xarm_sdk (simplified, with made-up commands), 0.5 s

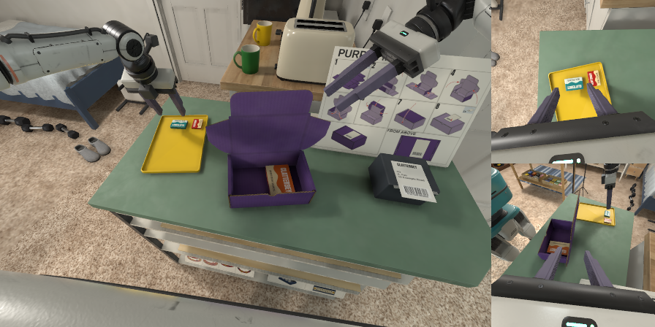R 573 -145 233, -21 67 -71, 97 24 -5, 55. L 654 330 86, 33 2 -94, 7 -100 1, 68. Base. Head 8 52. Camera 144 10 499, 61 8 -79, 13 -99 0
right.set_servo_cartesian([572.6, -145.1, 233.1, -175.6, -44.7, 100.8])
right.set_gripper_position(366)
left.set_servo_cartesian([653.5, 330.1, 85.6, 179.4, -19.5, 4.3])
left.set_gripper_position(453)
base.move(0.0, 0.0, 0.0)
head.move(7.5, 52.0)

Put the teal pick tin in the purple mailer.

right.set_servo_cartesian([572.7, -145.0, 232.9, -175.6, -44.7, 100.8])
left.set_servo_cartesian([665.3, 330.1, 44.8, 179.5, -20.0, 3.8])
base.move(0.2, 0.0, 0.0)
